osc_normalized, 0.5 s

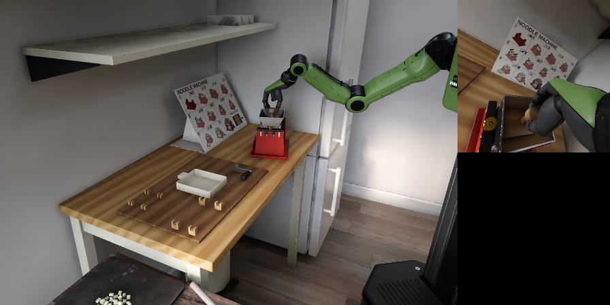R 611 -430 1008, -1 1 -100, 63 -78 -1, 21, tips 14 30 124, 23 66 125, 5 65 124, -10 43 56. Base. Camera 1030 985 1467, -15 -90 -41, -99 16 0

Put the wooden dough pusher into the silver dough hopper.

[0.000, 0.000, 0.000, 0.000, 0.000, 0.000, 0.38, -0.017, -0.189, 0.059, 0.013, 0.122, 0.031, -0.004, 0.100, 0.032, 0.000, 0.000, 0.000, 0.000, 0.000, 0.000]
